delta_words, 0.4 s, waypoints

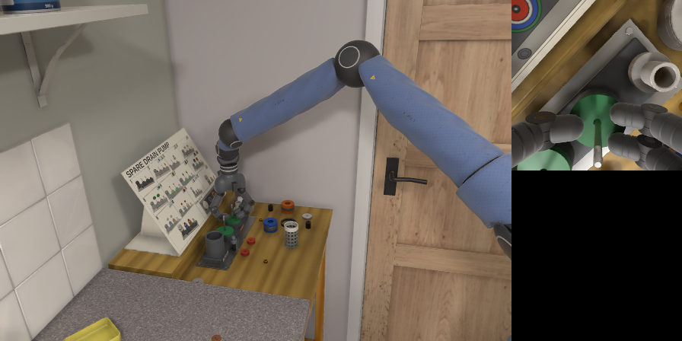R -114 742 1284, 0 100 0, 90 1 44, 22, tips 0 -24 160, 15 21 161, -15 21 161. Base. Camera 795, -2 40 92, 100 4 0

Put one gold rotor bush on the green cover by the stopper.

R right 4 up 61 near 4 tipaway 0 close 2t500501500i500500499m500500499 B500500500
